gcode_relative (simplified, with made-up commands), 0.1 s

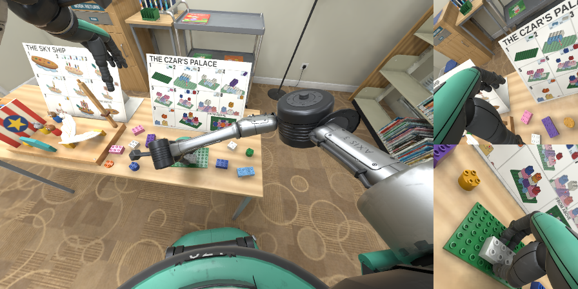R 445 63 25, -2 -19 -98, 99 -15 1, 25, tips 15 23 124, 24 63 124, 4 63 124, -10 43 56, -22 42 51. L 553 215 314, 0 0 -100, -100 0 0, 96, tips 15 12 123, 21 -106 124, 4 -106 125, -12 -107 122, -28 -104 102. Base. Camera 138 -10 529, 57 -8 -81, -12 -99 2

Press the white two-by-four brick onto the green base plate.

T1 G91 G1 X-0.5 Y0.1 Z-3.2 A0.0 B0.0 C0.0 S9.8
